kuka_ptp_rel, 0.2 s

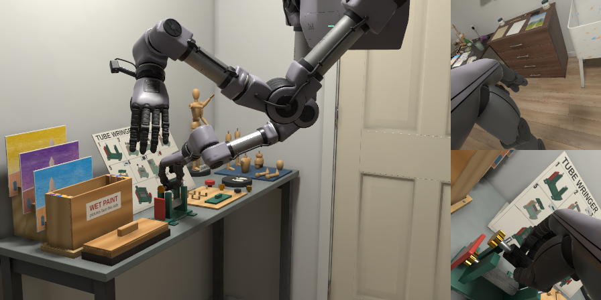R joints -7 3 78 -51 -53 69, 411 -398 115, 0 -29 -96, 69 -69 20, 18, tips 15 30 124, 22 64 125, 5 63 125, -12 42 56, -28 40 51. L joints 34 -12 91 131 108 -113, 597 198 373, 12 -2 -99, -13 -99 0, 96, tips 15 12 123, 26 -105 124, 5 -106 125, -16 -106 122, -40 -102 103. Torso joints 687. Base. Camera 767 1425 601, -28 -94 -20, -96 28 0

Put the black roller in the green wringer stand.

R: PTP_REL {A1 0.08, A2 -0.07, A3 -0.19, A4 -0.14, A5 0.06, A6 0.12}
R: GRIP(3.6)
